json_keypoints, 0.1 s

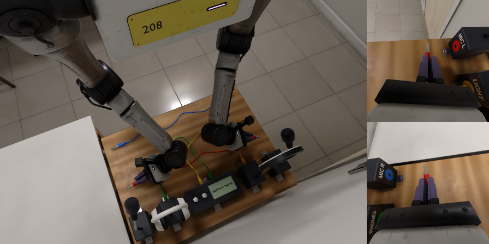R 191 -218 50, 4 -84 -55, -100 -5 0, 5. L 208 215 50, 21 81 -55, 97 -26 0, 5. Base. Camera 396 -144 910, -37 17 -91, 40 91 0
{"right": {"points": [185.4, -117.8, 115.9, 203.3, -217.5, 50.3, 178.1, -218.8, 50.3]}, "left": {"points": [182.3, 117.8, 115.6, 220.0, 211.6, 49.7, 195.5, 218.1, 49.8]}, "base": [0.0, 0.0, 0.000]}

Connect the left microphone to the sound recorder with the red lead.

{"right": {"points": [175.6, -98.1, 149.4, 205.0, -192.4, 80.6, 185.3, -196.4, 80.7]}, "left": {"points": [165.3, 134.0, 149.7, 212.8, 220.8, 81.1, 194.0, 228.8, 81.1]}, "base": [0.1, -0.1, 0.000]}
